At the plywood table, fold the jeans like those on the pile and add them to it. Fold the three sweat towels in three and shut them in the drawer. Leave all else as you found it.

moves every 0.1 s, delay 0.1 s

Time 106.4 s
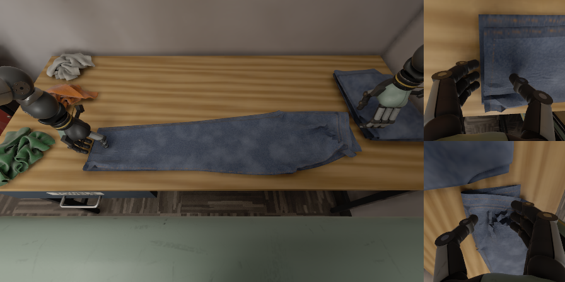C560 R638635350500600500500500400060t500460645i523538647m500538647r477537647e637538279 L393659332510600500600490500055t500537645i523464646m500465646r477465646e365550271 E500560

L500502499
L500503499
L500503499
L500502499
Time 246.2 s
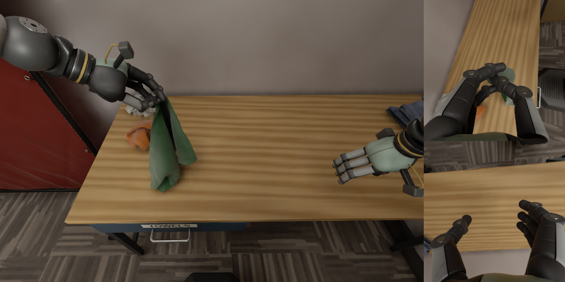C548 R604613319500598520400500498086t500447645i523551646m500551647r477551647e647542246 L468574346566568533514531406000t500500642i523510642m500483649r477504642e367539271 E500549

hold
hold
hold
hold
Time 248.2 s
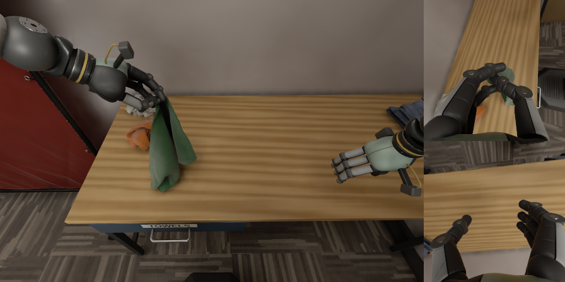C548 R603613319498598519400498501085t500448645i523551646m500551647r477551647e647541246 L468574346566568533514531406000t500500642i523510642m500483649r477504642e367539271 E500549

R480501506498510509500t500510500i500489500m500490500r500490500e498498510
R477502506498511510500t500510500i500494500m500495500r500490500e498498510
R477501506498511510500i500495500m500495500r500495500e498498509
R478501506498511510500t500496500i500499500m500499500r500500499e498501509
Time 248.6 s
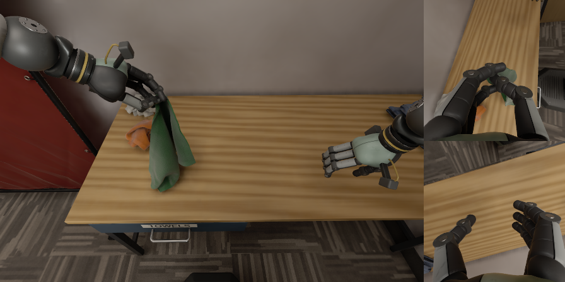C548 R594615322487598517403484516068t500457645i523542646m500542647r477541647e646540250 L469574346566568533514531406000t500500642i523510642m500483649r477504642e367539271 E500549

R478501506498511511500t500505500i500492500m500491500r500494500e498504508
R477502507498511511500t500501500i500499500m500499500r500498500e499503507
R478502507498511510500t500504499i500498500m500498500r500498500e499505508
R478501506498511510500t500517497i500492499m500492499r500492499e499506507
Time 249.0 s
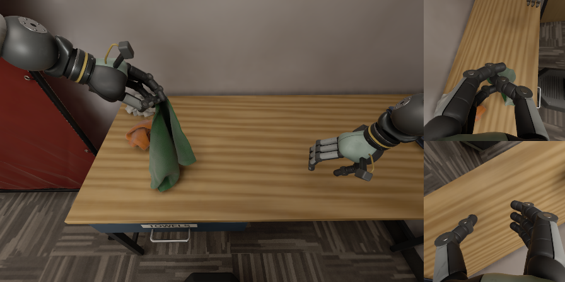C548 R583615325475595517410471533061t500459645i523538646m500538647r477537647e646541254 L468574346566568533514531406000t500500642i523510642m500483649r477504642e367539271 E500549

R478501506498511511500t500502500i500500501m500499500r500501500
R478502506498511511500i500501500m500501500r500502500
R477502506498511510500t500494501e499505506
R477502506498511510500i500502500e498506507
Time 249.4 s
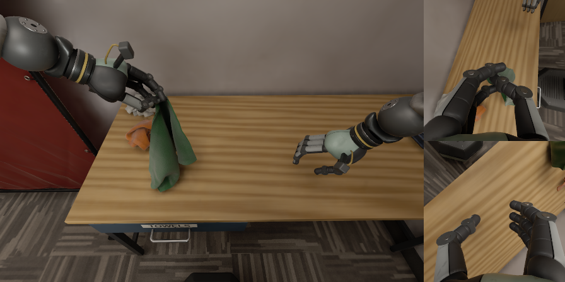C548 R573617329463591519423459549055t500463645i523536647m500536647r477537646e646543256 L468574346566568533514531406000t500500642i523510642m500483649r477504642e367539271 E500549

R477502506498511510500
R477501506498511511500
R477502505497510511500
R477502505495509510500
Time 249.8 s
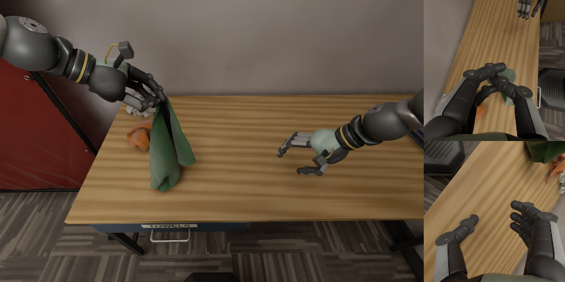C548 R563618332453585522440451563058t500461645i523538647m500537647r477538646e645545259 L469574346566568533514531406000t500500642i523510642m500483649r477504642e367539271 E500549

R477502505494508510500
R477502505493508511500
R477502504493508511500
R476502504493508510500
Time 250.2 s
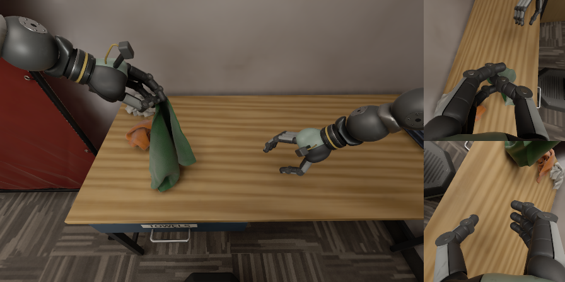C548 R552619334443579520457450575058t500461645i523538647m500537647r477538646e644545263 L469574346566568533514531406000t500500642i523510642m500483649r477504642e367539271 E500549

R477502504493508510500
R476502504493508511500e493502514
R477502504493508511500
R477503503492508511500
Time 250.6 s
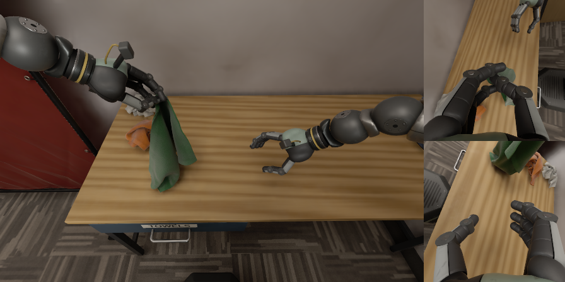C548 R541620337433572519474453584058t500461645i523538647m500537647r477538646e641547269 L469574346566568533514531406000t500500642i523510642m500483649r477504642e367539271 E500549

R477503504493508510500
R476502504493508510500
R476502504493508511500
R476503503493508511500
